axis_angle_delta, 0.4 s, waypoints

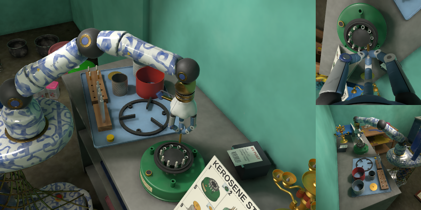R 596 -242 230, 2 -1 -100, 97 23 1, 2, tips 0 -9 146, 8 4 146, -8 4 146. Base. Camera 284 -960 1052, 22 70 -68, 96 -26 4

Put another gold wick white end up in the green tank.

position: 1.8 -3.5 -1.6; rotation: -0.05 -0.18 -0.98 4.7; gripper: 0.0; thumb: 0.0 1.1 -0.6; index: -1.5 -0.8 -1.0; middle: 1.5 -0.8 -1.0
base: 0.0 0.0 0.0
